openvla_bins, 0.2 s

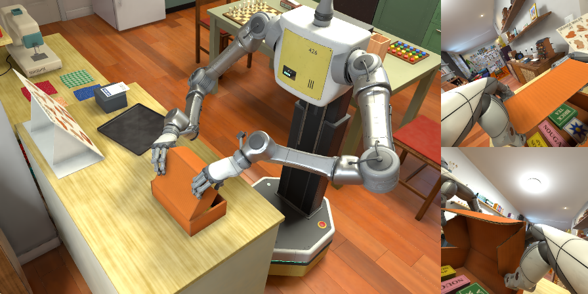R -193 87 1360, 1 99 -11, -37 -10 -92, 45, tips 14 20 134, 26 82 135, 7 81 135, -11 43 71. L -46 132 1246, -35 67 65, 83 -11 55, 62, tips 12 -11 134, 25 -90 135, 7 -89 135, -11 -89 131. Camera 1096, 4 -74 -67

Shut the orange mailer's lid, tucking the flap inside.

128 128 128 128 128 128 109 128 128 128 128 128 128 128 128 128 128 128 128 114 122 142 117 120 130 72 130 109 125 127 138 127 128 133 127 128 128 128
